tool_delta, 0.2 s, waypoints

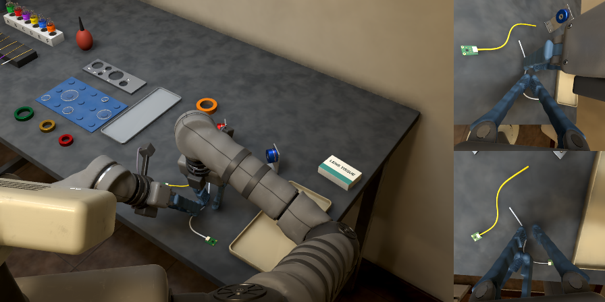R -53 951 813, 7 98 16, 91 0 -42, 14. L -91 935 777, 62 72 31, 76 -44 -48, 0. Camera 968, -1 70 72, 100 2 0

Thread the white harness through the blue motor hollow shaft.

R499503501500500500500 L499503501499500500500
